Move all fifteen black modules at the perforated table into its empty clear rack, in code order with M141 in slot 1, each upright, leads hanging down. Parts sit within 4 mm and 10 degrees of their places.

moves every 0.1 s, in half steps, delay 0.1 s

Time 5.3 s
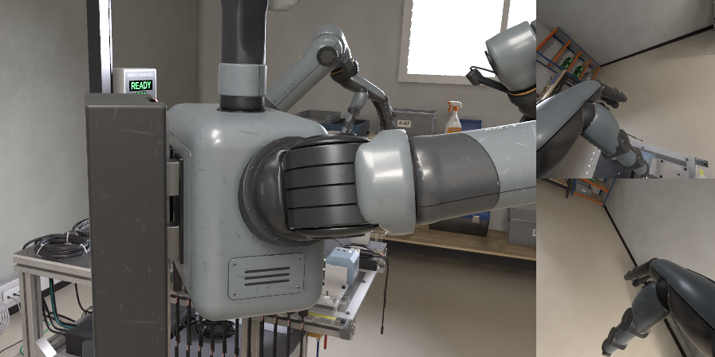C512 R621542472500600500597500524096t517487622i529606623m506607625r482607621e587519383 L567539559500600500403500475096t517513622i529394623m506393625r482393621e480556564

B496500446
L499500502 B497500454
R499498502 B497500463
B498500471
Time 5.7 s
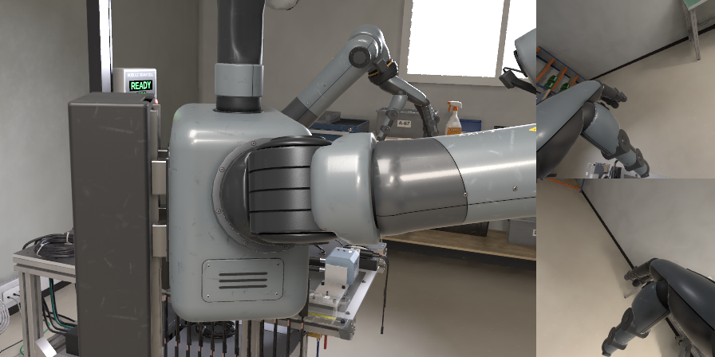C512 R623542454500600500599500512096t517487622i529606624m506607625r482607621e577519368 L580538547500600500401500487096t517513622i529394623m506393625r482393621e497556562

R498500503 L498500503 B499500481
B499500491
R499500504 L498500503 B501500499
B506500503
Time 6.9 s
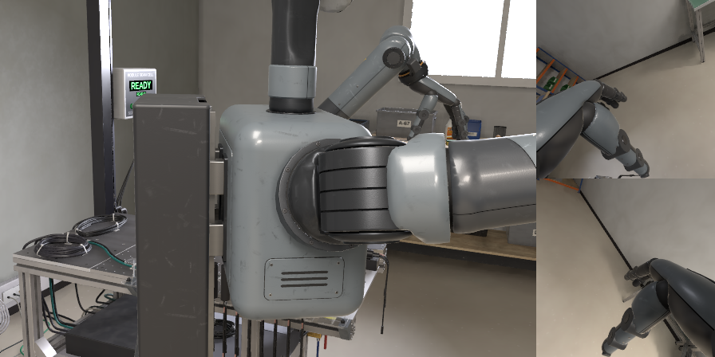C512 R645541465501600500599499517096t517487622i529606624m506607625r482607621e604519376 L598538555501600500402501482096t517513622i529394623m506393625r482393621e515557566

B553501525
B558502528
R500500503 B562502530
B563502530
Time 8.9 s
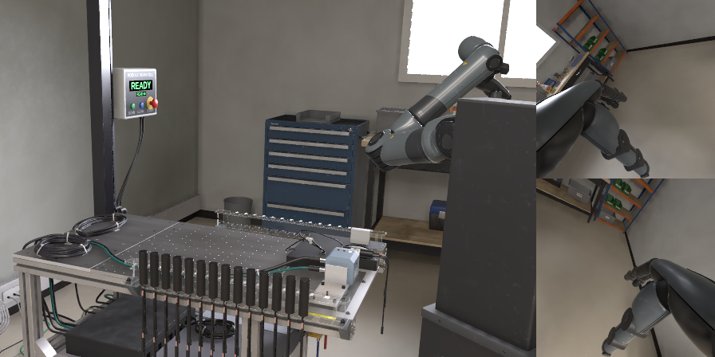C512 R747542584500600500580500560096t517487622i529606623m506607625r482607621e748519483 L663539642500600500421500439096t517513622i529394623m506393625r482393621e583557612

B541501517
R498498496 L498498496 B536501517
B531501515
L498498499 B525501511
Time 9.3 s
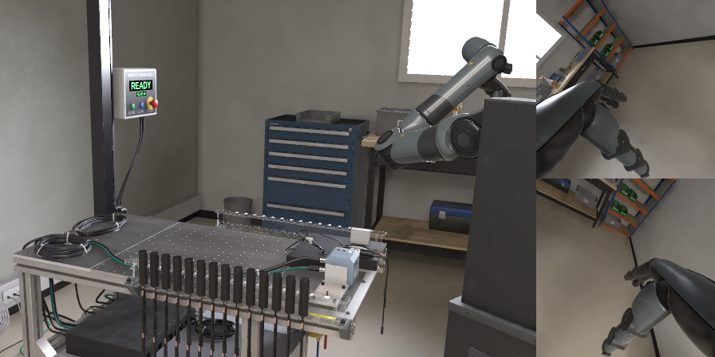C512 R753542597500600500577500564096t517487622i529606623m506607625r482607621e761519499 L667539652500600500424500436096t517513622i529394623m506393625r482393621e589557620

B519501508
B514501506
B508501504
L498498496
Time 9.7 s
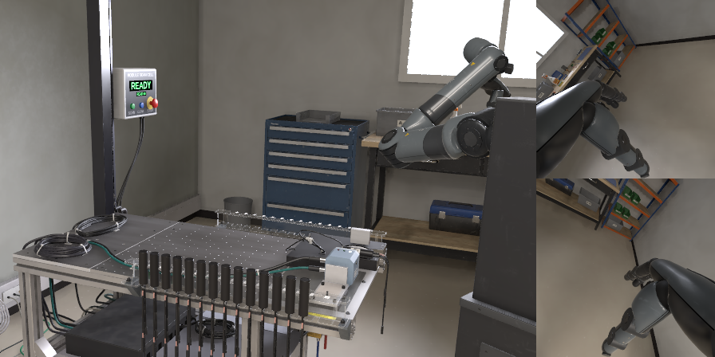C512 R757542604500600500576500565096t517487622i529606623m506607625r482607621e766519505 L670539657500600500425500434096t517513622i529394623m506393625r482393621e592557623

B500501505
B500501511
B501501517
B502501522
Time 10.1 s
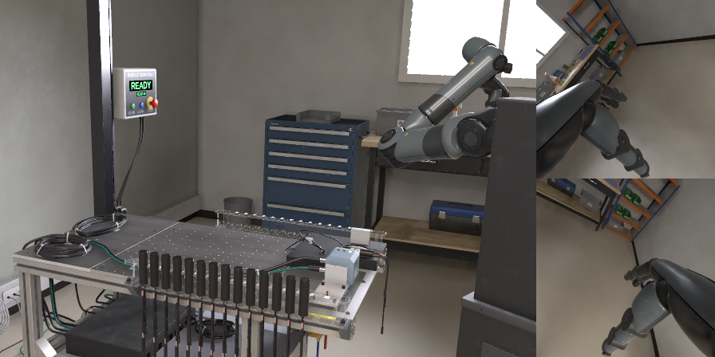C512 R754542607500600500574500567096t517487622i529606624m506607625r482607621e766519508 L665538657500600500427500432096t517513622i529394623m506393625r482393621e590557622

L498502503 B502501526
R499500502 B502501530
B503501534
B504501539
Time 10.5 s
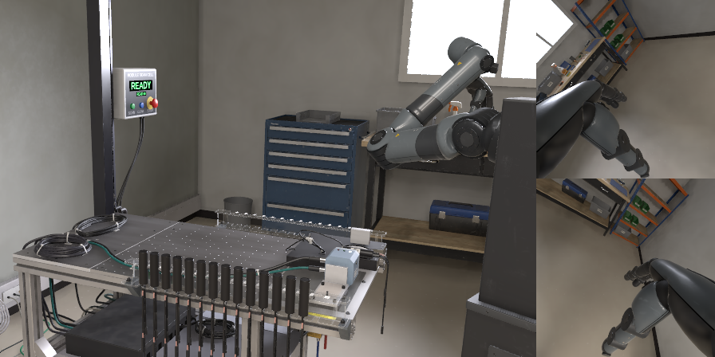C512 R746542616500600500568500573096t517487622i529606623m506607625r482607621e766519520 L653539659500600500432500426096t517513622i529394623m506393625r482393621e580557617

B504501543
B504501546
R499500502 B504501551
B504501555
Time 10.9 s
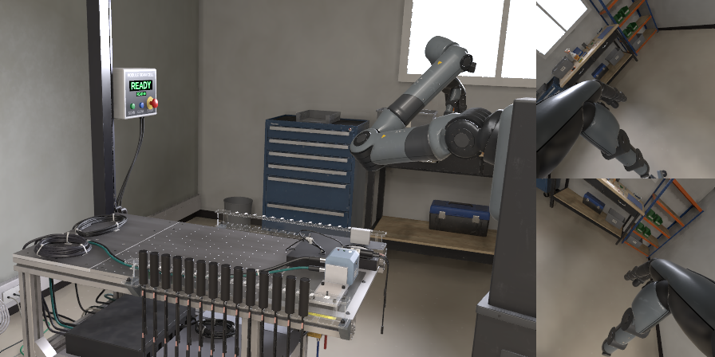C512 R731542631500600500557500582096t517487622i529606623m506607625r482607621e764519538 L633539660500600500444500417096t517513622i529394623m506393625r482393621e567557608

B505501560
B505501563
L497500500 B505501566
B505501569
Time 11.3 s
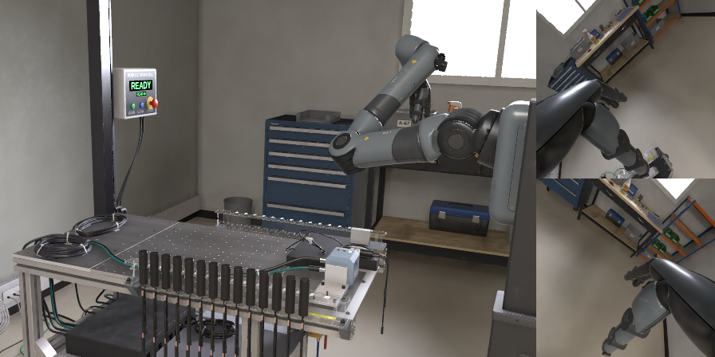C512 R707542646500600500541500591096t517487622i529606623m506607625r482607621e758519562 L606539656500600500460500408096t517513622i529394623m506393625r482393621e551557592

R498500499 B506501573
B506501575
B506501577
B506501579
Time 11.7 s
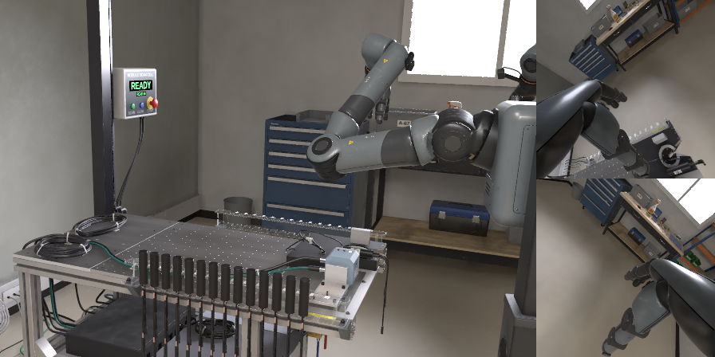C512 R676542658500600500519500598096t517487622i529606623m506607625r482607621e744519588 L574539645500600500482500402096t517513622i529394623m506393625r482393621e536557571

R498498499 B507501582
B507502583
B506502584
B506502585
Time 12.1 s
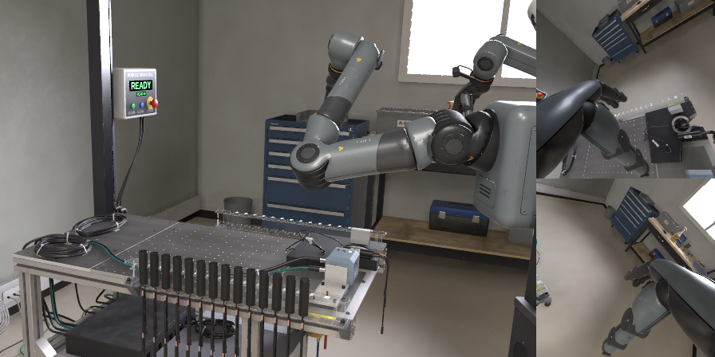C512 R638542663500600500493500600096t517487622i529606623m506607625r482607621e723519612 L544539625500600500508500400096t517513622i529394623m506393625r482393621e525557543

B507502585
B507502585
B506502584
B506502585
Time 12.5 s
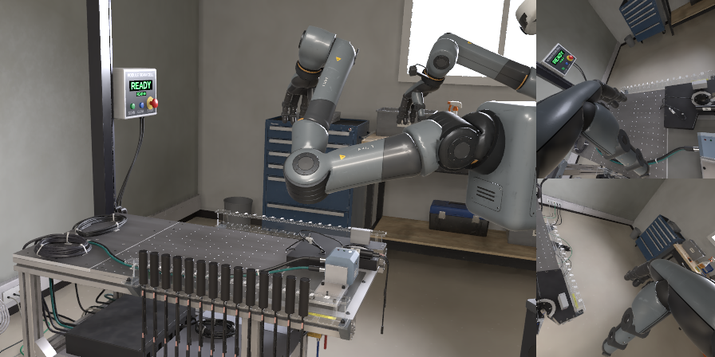C512 R600542658500600500468500595096t517487622i529606623m506607625r482607621e695519631 L519539597500600500533500406096t517513622i529394623m506393625r482393621e522557513

B507502586
B507502585
B506502581
B506502580
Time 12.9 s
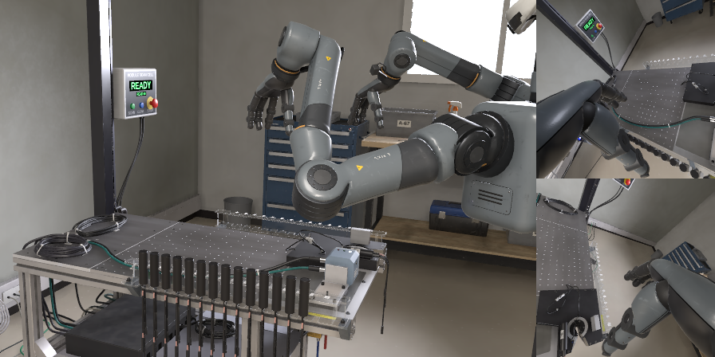C512 R561542642500600500442500582096t517487622i529606623m506607625r482607621e664519642 L501539560500600500559500419096t517513622i529394623m506393625r482393621e527557484

B506502580
B505503577
B505503574
B505503572
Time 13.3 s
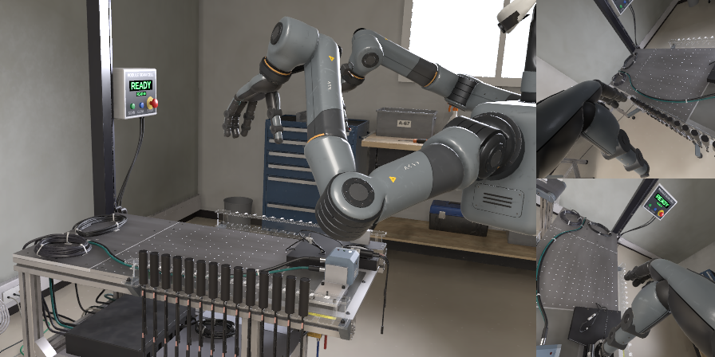C512 R537542623500600500426500568096t517487622i529606623m506607625r482607621e633519644 L495539530500600500574500433096t517513622i529394623m506393625r482393621e538557458

B504503569
R502500501 B504503566
B504503564
B503503560
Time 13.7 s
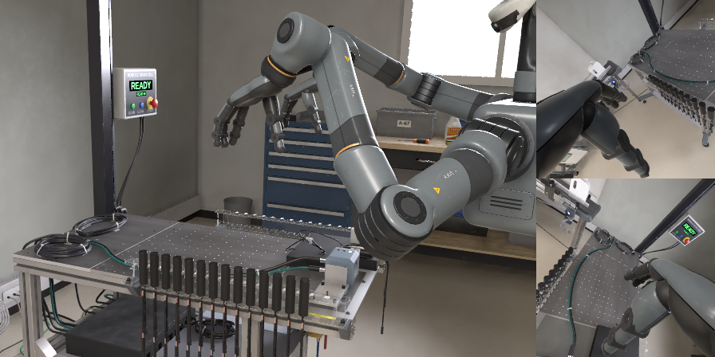C512 R517542601500600500414500551096t517487622i529606623m506607625r482607621e607519641 L495539501500600500586500449096t517513622i529394623m506393625r482393621e551557439

B502503555
B503503553
L502498501 B503503549
R500500503 B502503544
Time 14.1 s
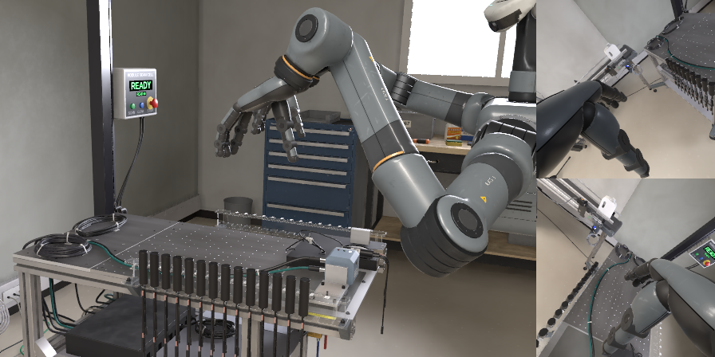C512 R506542580500600500407500537096t517487622i529606623m506607625r482607621e588519634 L499539479500600500593500464096t517513622i529394623m506393625r482393621e565557426

R500500503 B502503539
B502503535
B502503530
R502500501 L500500503 B501503524
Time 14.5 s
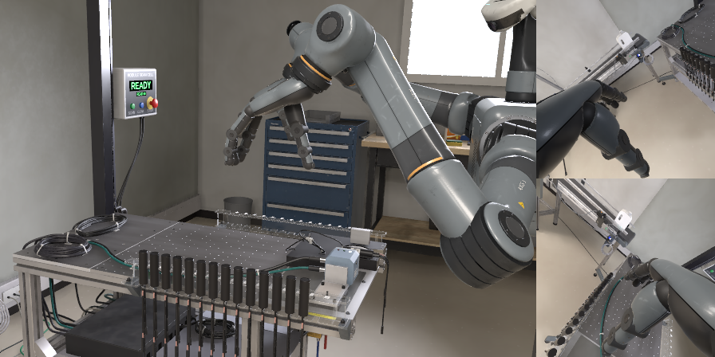C512 R499542565500600500404500526096t517487622i529606623m506607625r482607621e576519628 L504539463500600500597500475096t517513622i529394623m506393625r482393621e575557419

B501503520
B501503515
R502500504 L500498503 B501503510
R500500503
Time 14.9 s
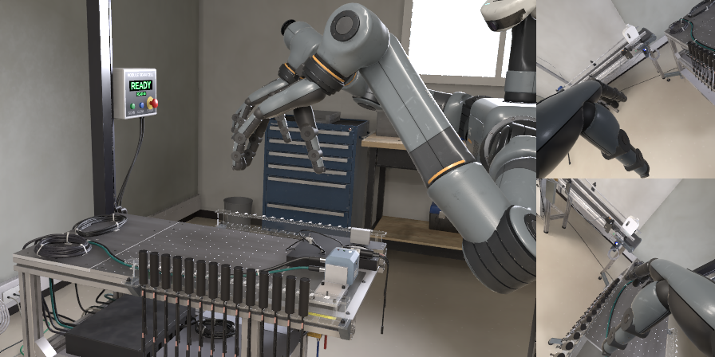C512 R498542560500600500403500523096t517487622i529606623m506607625r482607621e571519626 L506539458500600500598500478096t517513622i529394623m506393625r482393621e579557416

hold
hold
hold
hold
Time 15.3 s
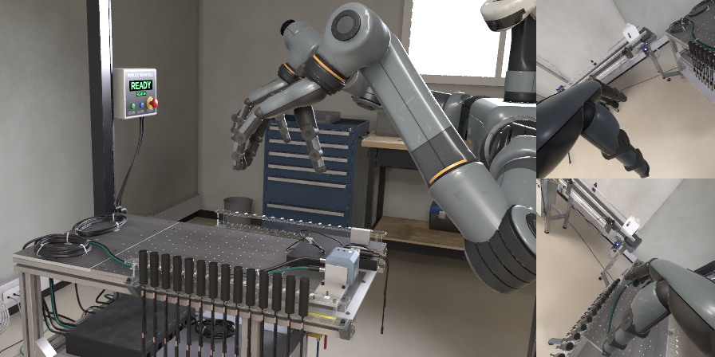C512 R498542560500600500403500523096t517487622i529606623m506607625r482607621e571519626 L506538459500600500598500478096t517513622i529394623m506393625r482393621e579557416

B500500500
Rm500495500r500499500
Rm500471496r502482501
Rm500447478r504452490
Ri500499500m500449461r505439462
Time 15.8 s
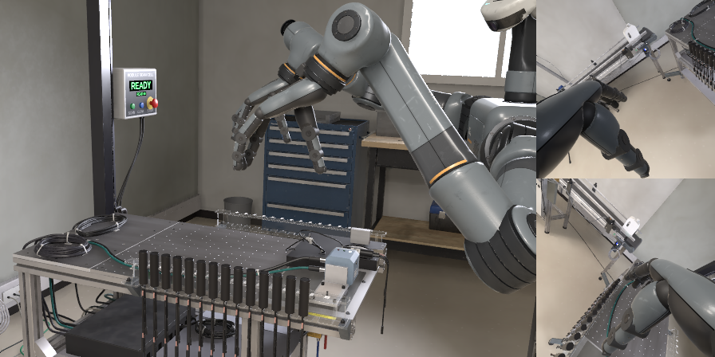C512 R498542560500600500403500523092t517487622i529606623m506586623r483594622e571519626 L507538459500600500598500478096t517513622i529394623m506393625r482393621e579557416

Rm500470458r503458451
Rm500490473
Rr500498482
Rr500500492
